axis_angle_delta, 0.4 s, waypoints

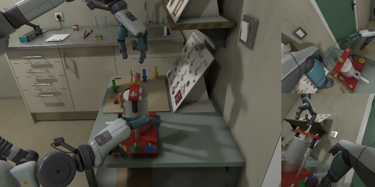R 823 -255 974, 54 51 -67, 63 28 72, 119, tips 21 -14 152, 30 130 154, 6 130 154. L 801 15 1143, -7 4 -100, -87 48 8, 32, tips 21 -22 153, 21 -95 155, 8 -54 92. Base. Camera 875 -734 1419, -6 86 -51, 100 4 -6

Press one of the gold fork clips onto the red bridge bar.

right position: 0.0 0.0 0.0; thumb: 0.0 0.0 0.0; index: 0.0 0.0 0.0; middle: 0.0 0.0 0.0
left position: 0.2 0.0 -0.6; rotation: 0.03 0.08 1.00 9.7; gripper: 3.2; thumb: 0.0 0.0 0.0; index: 0.0 0.1 0.0; middle: 0.0 0.0 0.0
base: 0.0 0.0 0.0
